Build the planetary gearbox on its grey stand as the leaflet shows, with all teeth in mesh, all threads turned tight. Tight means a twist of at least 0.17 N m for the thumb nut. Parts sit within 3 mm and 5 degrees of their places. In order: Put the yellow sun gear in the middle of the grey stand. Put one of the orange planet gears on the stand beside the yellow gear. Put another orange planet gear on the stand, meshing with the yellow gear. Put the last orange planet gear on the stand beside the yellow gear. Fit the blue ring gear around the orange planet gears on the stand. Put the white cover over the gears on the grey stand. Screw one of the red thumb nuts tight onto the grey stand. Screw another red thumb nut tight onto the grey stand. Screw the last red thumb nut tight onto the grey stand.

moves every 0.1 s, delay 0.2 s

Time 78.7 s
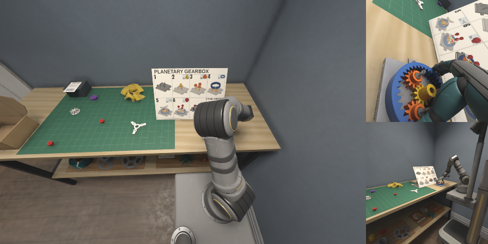C552 R544648351497600499418499556081t513480598i518600598m504598601e520558296

Rt499498499i500500499m500501499
Rt499497498i500501498m500501498
Rt498497498i500502498m500502498
Rt500493495i500507495m500508493
Rt501494495i500505496m500507494
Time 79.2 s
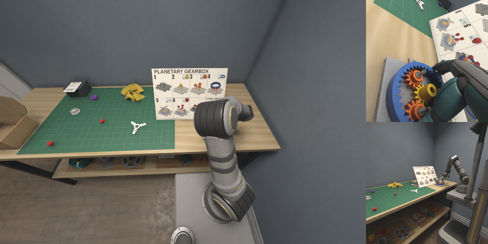C552 R544648351497600499417499556081t512477596i518603596m504601599e521558297

Rt501497497m500505496
R500499500m500501499
R500490500i500499500e497498494
R500478500
R498467500500497500500
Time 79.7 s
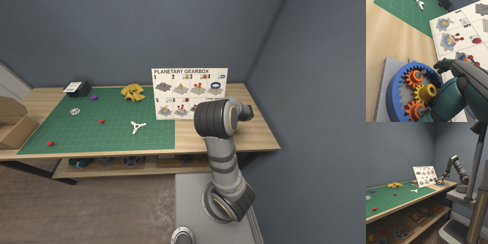C552 R544647351498600499417499556081t513471591i518607592m504608593e520558296

R496462499500493500500t500498499i500503498m500502498
R488465498500487499500t500497497m500503497e502489481
R479472496501482499500m500503498e499492483
R470480494501479499500
R466486493500477500500
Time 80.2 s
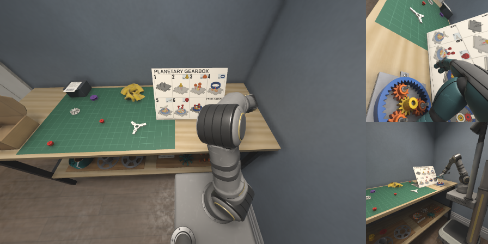C552 R540633351499600499410499544081t513469589i518609590m504610591e521553288

R464489493500477500500
R464492493500477500500
R465493493501478500500e495499493
R469494493500481499500e493501495
R479495495500487500500
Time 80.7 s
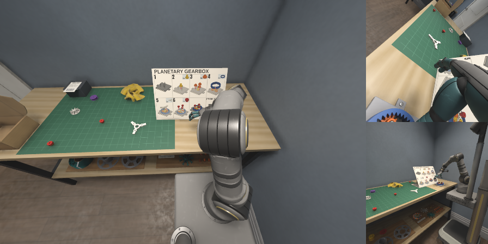C552 R525628348500600500401500511081t513469589i518609590m504611591e520552283

R489497498500493500500
hold
R500500500
hold
hold
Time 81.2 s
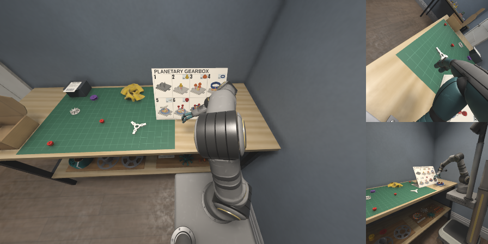C552 R519626346500600500400500499081t513469589i518609590m504611591e519552282

hold
B500502500
B502508500
B505519500
B508531500
B510542500
B512550500
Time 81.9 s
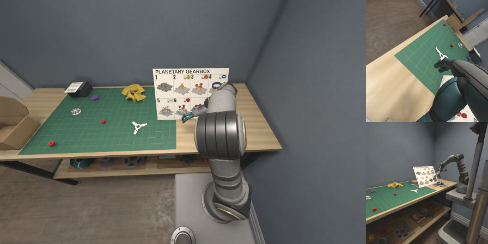C552 R519626346500600500400500499081t513469589i518609590m504611591e516552282

B514556500
B516561500
B516564500
B516565500
B516564500
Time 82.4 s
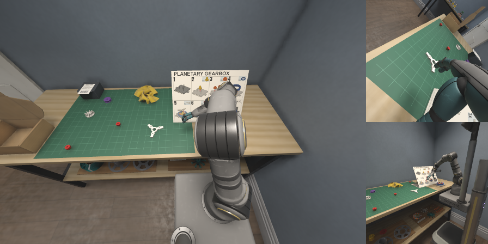C552 R519626346500600500400500499081t513469589i518609590m504611591e515552283

B515560500
B513553500
B511545500
B509536500
B507526500
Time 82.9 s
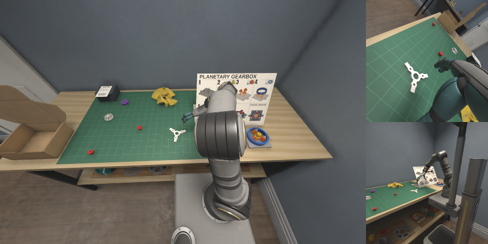C552 R519626346500600500400500499081t513469589i518609590m504611591e517552282

B504515500
hold
hold
hold
hold
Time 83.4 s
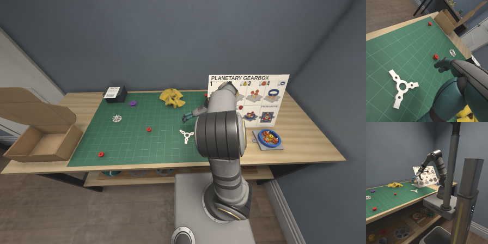C552 R519626346500600500400500499081t513469589i518609590m504611591e519552282

hold
hold
R495510499500494500500
R488520498500488500500
R482531497500482500500
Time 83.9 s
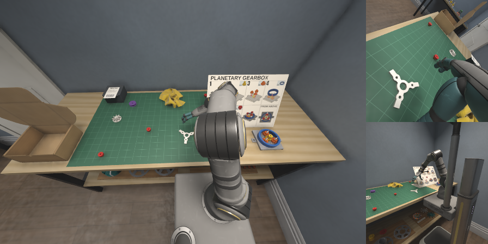C552 R519627346500600500400500497081t513469589i518609590m504611591e518552282

R481536497500479500500
R484536497500479501500e481519523
R489532498500482501500
R494521499500489500500
R498510500500495500500
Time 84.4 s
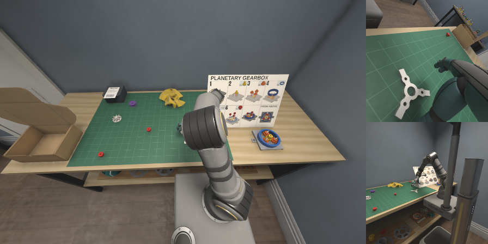C552 R511642345500600500405500469081t513469589i518609590m504611591e512559291

R500502500
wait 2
Rt500500501
Rt500504505i500495505m500497503
Rt502510509i501490509m501490508
Rt501516512i502484512m501488510
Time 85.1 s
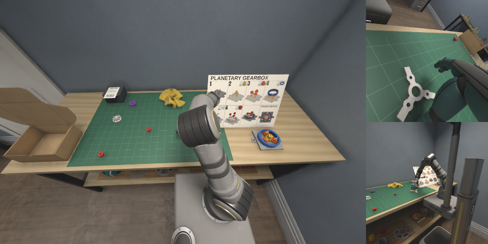C552 R511644345500600500406500465081t513470590i518609591m504610591e511560293

Rt500517510i501483510m502486510
Ri501488506m501487507
hold
Rm500495502
hold
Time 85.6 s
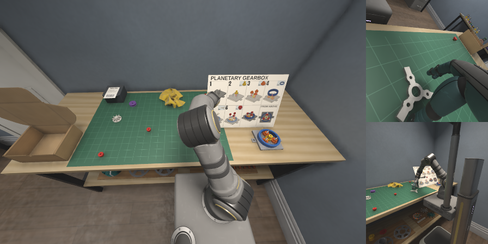C552 R511644345500600500406500465081t513489603i520590604m505592604e511560293

R501504500t500504501i500497501m500496501
R501511500t500501500i500499500m500498500
R501518501i500499500
R500520501
R501516500t500509501i500494501m500495500
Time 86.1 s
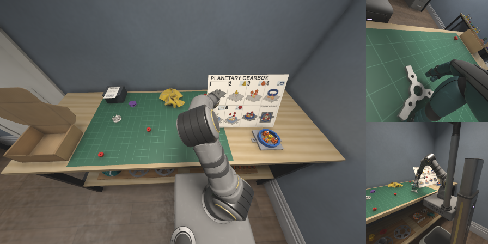C552 R511648345500600500406500465081t513491604i520587605m505588605e510562294

Ri500493501
R501503500500499500500i500494500m500495500
Rt499506500i500496500m500495500
Rt499500500i500501500m500495500
Rm500494500
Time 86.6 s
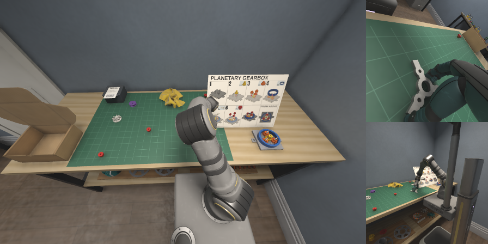C552 R511652345500600500407500464070t513499604i520581605m505583605e509563296

Rt500503500i500498500m500499500
Rt501509501i500495501m500498501
Rt501511501
R500498500500502500500m500497501
R500488500500508500500t500508500i499495500m500497500e501493490
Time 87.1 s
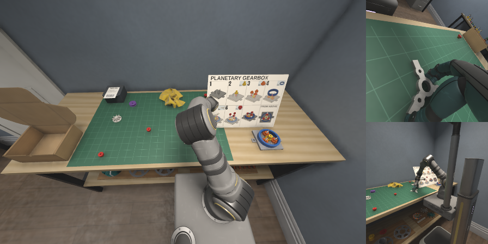C552 R511652345500600500407500464068t513500605i521581606m505581605e509563296

R502473500500516500500m500496500e507484479
R508454498501527499500e518471462
R515444495500536499500e532462448
R525453491500538500500e544464445
R533470488499536501500e535476455
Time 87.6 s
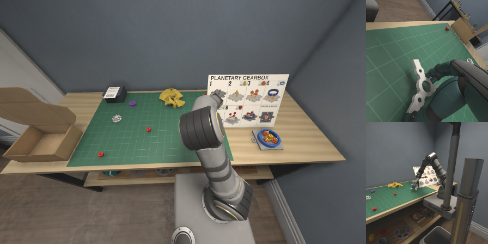C552 R513638344501600501400501492068t513500604i520580605m505581605e515554284

R538484487499532501500e506492468
R546490486499535501500e475505479
R557493484500541500500e461512487
R567496483501546500500
R572498483500548500500
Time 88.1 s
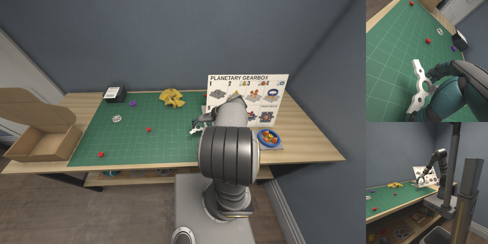C552 R531629338500600499411500546068t513500604i520580605m505581605e516550270

R574499486500549499500
R575499488499550499500
R575499491500550499500
R576500493500550499500e510499518
R576500497499549499500e516497518
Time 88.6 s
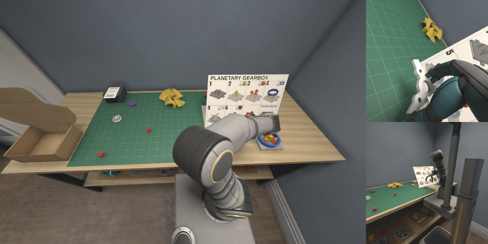C552 R562629332499600500467499594068t513500604i520580605m505581605e510554274

R577500499499550499500e521496518
R576500502499550499500
R576500504500550499500
R573503507500548498500e531498523
R570507509500547498500e528505533
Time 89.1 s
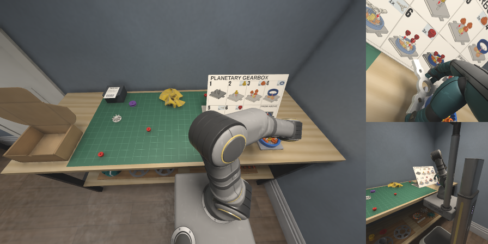C552 R595629331498600499541501591068t513500604i520580605m505581605e520552282

R555514508500540498500
R535522506500532499500
R517521504500520499500
R507513502500510499500
hold
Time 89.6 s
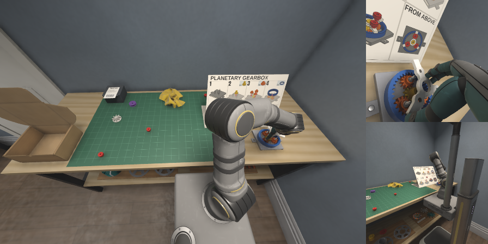C552 R616636333499600500583501555068t513500604i520580605m505581605e527556297

hold
hold
R497502501499500499500
R495504500499500498500
R495506500
R498506500499500499500
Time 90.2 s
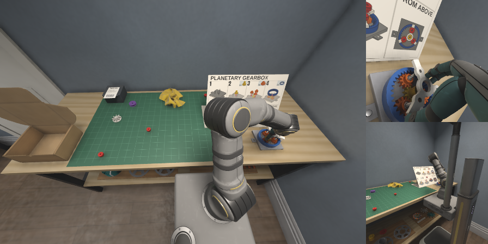C552 R616637333500600499585500553068t513500604i520580605m505581605e526557298

R500506501
R501506500
R500507500
R500507500
R500507500
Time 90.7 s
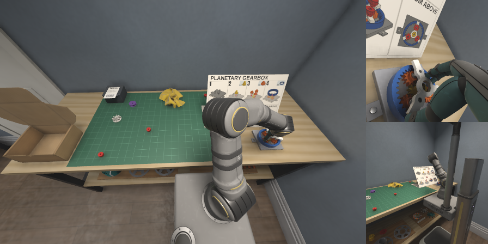C552 R615640333502600498585499553068t512501604i520580605m505581605e527557298

R500507501
hold
hold
R500500500
hold
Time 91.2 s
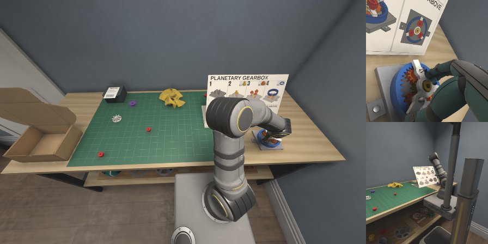C552 R615643333502600498585499553068t512501604i520580605m505581605e529557298

hold
Rt500504501i500498501m500498500
Rt500499500i500499500m500499500
Ri500501500m500501500
Rt500498500i500502500m500502500
Rt500498500i500502500m500503500
Rt500497500i500503500m500503500
Rt500493500i500505500m500506500
Ri500503500m500504500
Rm500501500
hold
R500492500
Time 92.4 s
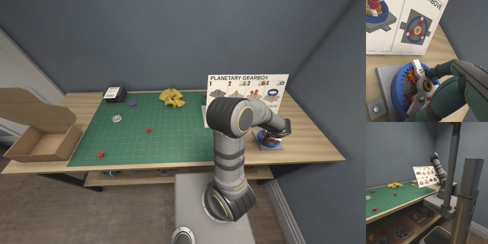C552 R615643333502600498585499553081t512491604i520587605m505588605e529557298

R500480501t501503501i500499500
R492466503t501510501i500493500m501494500
R482458506500500501500t500514501i500488500m501488500e462511499
R465465511500500502500t500512500i500488500m500488500e452517496
R450481515500500503500t500510500i500488500m500488500e447521493
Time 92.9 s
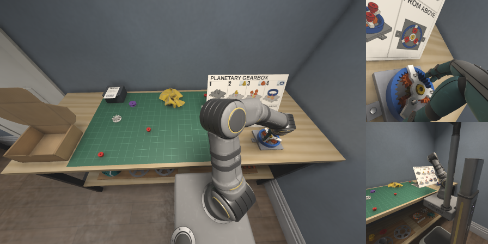C552 R612633334502600498585500553068t513500605i520579605m506582605e521558297

R439495518500500503500t500510500i500488500m500488500e446524488
R435502518501500504500t500506500i500490500m500488500e448526484
R435503519t500505500i500499500m500499500
R435504519501499503500t500499500i500499500m500499500
R435503518500499501500t500503500i500498500m500497500
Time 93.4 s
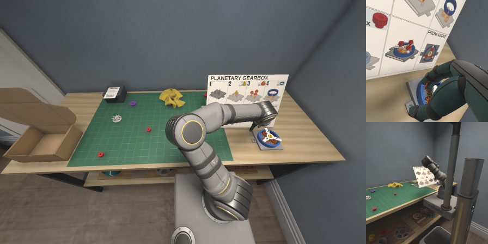C552 R587629341497600499585503553039t513512605i520564605m505565605e498569292

R434503517500499500500t500501500i500498500m500498500
R433503516500499497500t500506499i499496499m500497499
R433503516501498495500t500503500i500499500m500498500e468543464
R432502515500497491500t500504500i500498500m500497500
R432501514500497488500t499500500i500501500m500499500
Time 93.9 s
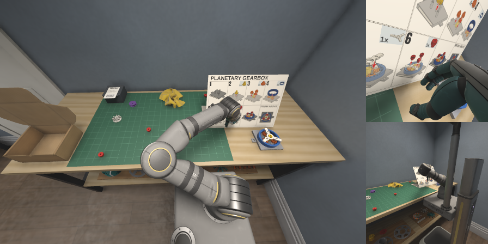C552 R558630349500600500584500554033t513516604i520561605m505563605e481585278

R432501512500496485500t500499500
R434500511500496482500t500499500i500501500m500501500
R438500516499494480500e494547484
R443501524498492479500e497538497
R454502536496489481500e500525514
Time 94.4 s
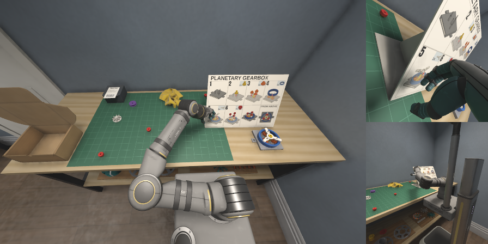C552 R529630355525597500578480559033t513516605i520562605m505562605e474607264

R465502548495486485500e502509528
R480503556494485490500e504497540
R492503561493484494500e508491547
R502502562493485498500e512486549
R508502562493485500500e517482552
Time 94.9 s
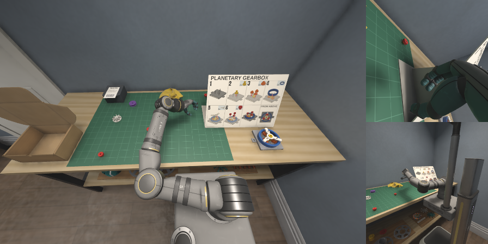C552 R515631375546589500559470575033t513516605i520562605m505562605e475612277

R513502562493485502500e522481552
R516502561493485503500e527482552
R520502557494486503500e530485549
R523504552496488503500
R526506544497491502500
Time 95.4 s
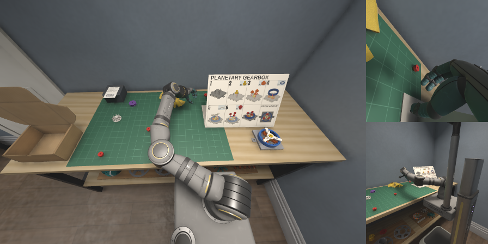C552 R519633401545589499541480589033t513516605i520562605m505562605e485605299

R527507537498494502500
R529508531499496501500
R530509528500497501500
R530510526500497501500
R530511524
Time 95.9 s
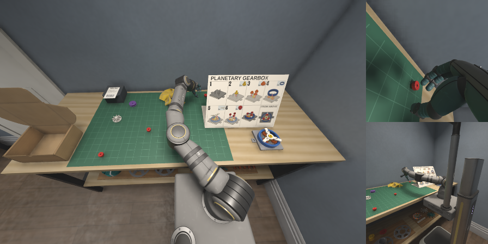C552 R530637417544590500533484593033t513516605i520562605m505562605e499604314

R529510522500498500500
R527510520
R520507515500499500500
hold
hold
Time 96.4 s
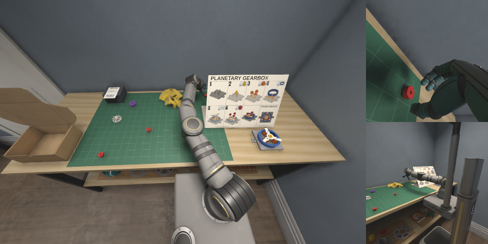C552 R542642427543590500531485594033t513516605i520562605m505562605e513606323

hold
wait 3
R501499499
hold
hold
hold
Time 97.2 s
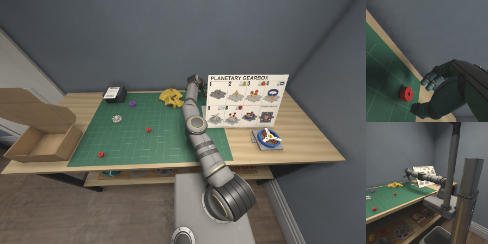C552 R543642427543590500531485594033t513516605i520562605m505562605e514606323

R502506502
R503512505
R503517505
R503517504
R502516502
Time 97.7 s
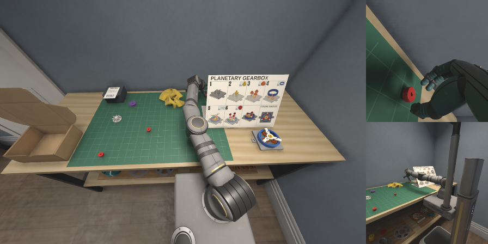C552 R543645428543590500531485594033t513516605i520562605m505562605e516608324

R502514501t500504500i500498500m500497500
R500509501500499500500t500506500i500495500m500495500
Rm500495500
Rt500505500i500495500m500495500
Rt500505500i500495500m500495500
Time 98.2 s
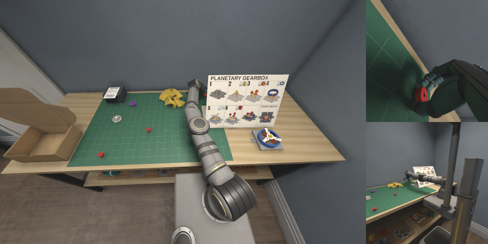C552 R544650429543590501530485594025t513521605i520558605m505558605e518611325

Rt500500499i500495500m500500499
Rt500501499i500499500m500499499
Rt501506498i500499499m500497499
R501498499t501508498
R500488498t501507499
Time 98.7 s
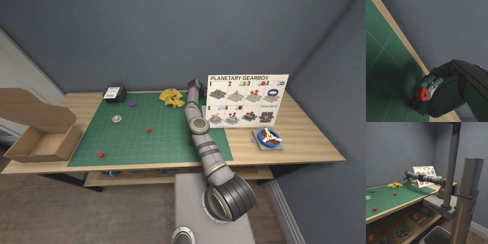C552 R543651429543590501530485594021t513522604i520555605m505556605e518611325

R496477495t500506499i499498500
R485470486i499497500e472487487
R472470477m500496499e459486480
R461475469t500506499e451488472
R458482467t500507499i500496499e454490467
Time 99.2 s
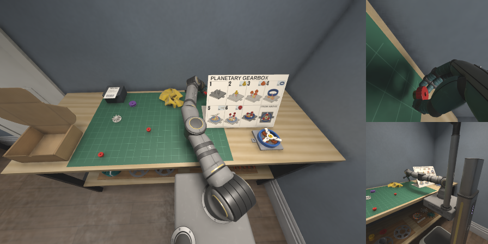C552 R539642425543590501530485594020t513523604i520556606m506556605e509606321

R470490476t500508498e470495478
R485496488499500500500e487498489
Re498500498
hold
hold
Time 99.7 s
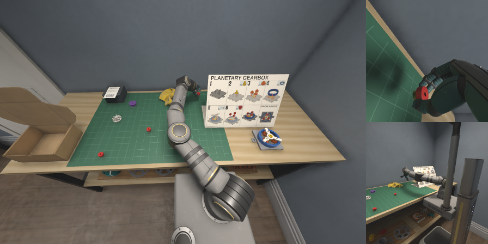C552 R527637416543590501530485594020t513523604i520555605m506556605e497603312

R489494484500494501500
R479490469500488503500
R476487458500483503500
R483489459499481503500e476462452
R491492463499479503500e488457457
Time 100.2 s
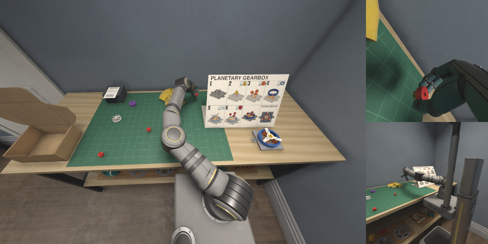C552 R521634408541591506519485597020t513523604i520555605m506556605e489597302

R495493466500479502500e500451462
R498494467500479501500e512444465
R499494467500479501500e525440469
R501494468500478501500e539438472
R502494468500478500500e553438476
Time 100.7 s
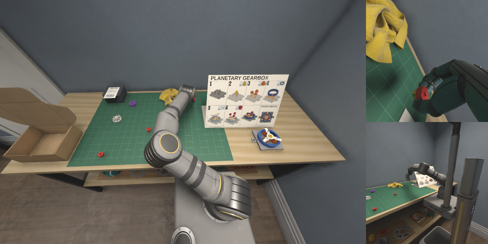C552 R518631393534592518488485598020t513523604i520555605m506556605e489575285

R503494468501478499500e568441479
R504494468501478499500
R505495468501478499500
R507494468501478498500
R509493467501477498500
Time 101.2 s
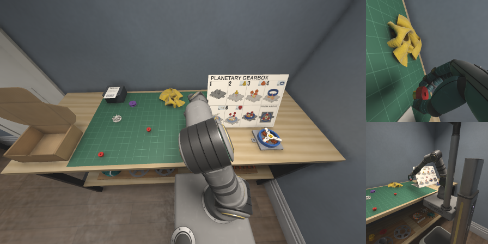C552 R518629379526592530456484588020t513523604i520555605m506556605e520550276

R512494467501477498500
R516496467501478498500
R522496468501478498500
R530497467499478498500
R540499467498479498500
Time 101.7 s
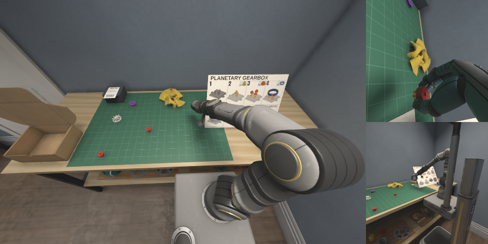C552 R523626365518590540428484568020t513523604i520555605m506556605e551547265

R551501470495482499500
R560503473494484501500e508503486
R565504477493486502500e503501497
R567505479494487502500
R567505480496488501500
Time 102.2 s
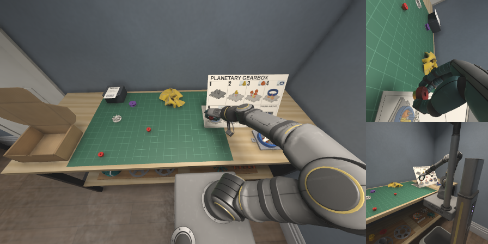C552 R545627352507592539412487546020t513523604i520555605m506556605e559549255

R568504481497488501500
R568503481499488501500
R569504481499488501500
R569505481500489501500
R569505481501489501500e542528500
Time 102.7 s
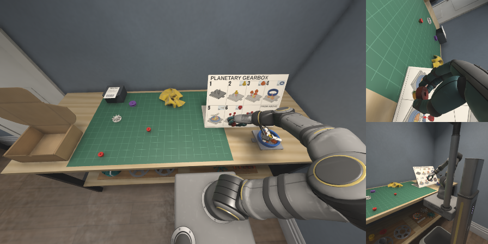C552 R573628343497593537405485528020t513523604i520555605m506556605e570554257

R569505481502489501500
R568504481503488501500
R566505482503489501500
R560507483503489500500
R544512488503490498500
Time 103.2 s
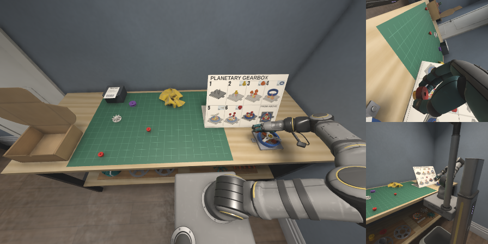C552 R602630334487591540402482510020t513523604i520555605m506556605e588568257

R527516493502490497500
R513513497501493497500
hold
hold
hold
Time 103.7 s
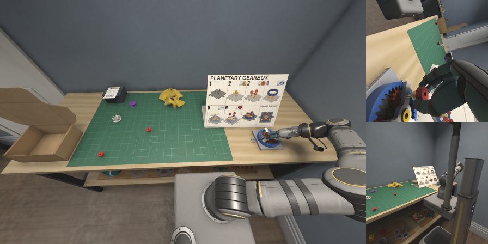C552 R614636331484590541401484497020t513523604i520555605m506556605e595578260

hold
hold
hold
R499499502
Ri499496498m500495498
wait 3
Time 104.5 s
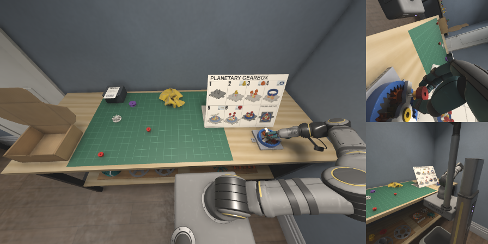C552 R614636331485590541401484497020t513523604i520555605m506556605e595578260

R498502501500500498500
R497503501500500497500
R498504501
R499504500
R500505500
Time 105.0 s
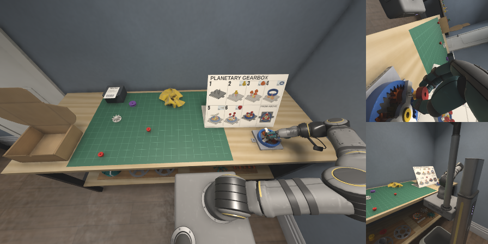C552 R613636331486590541401487497020t513523604i520555604m506555605e595577260

R499505500
hold
hold
R500500501
hold
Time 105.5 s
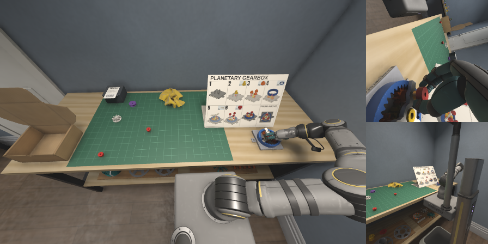C552 R613638331487590541401487497020t513523604i520555604m506555605e595578260

hold
Rt501506499i499497500m500497499
R500500500501499499500t500502500i500499500m500499500
Rt500499500i500501500m500501500
R500500501500498499500t500499500m500501500
R499500502496494496500t500498500i500502500m500502500
R499499502492489493500t500497500i500502500m500502500
R499498503489485491500t500498500i500502500
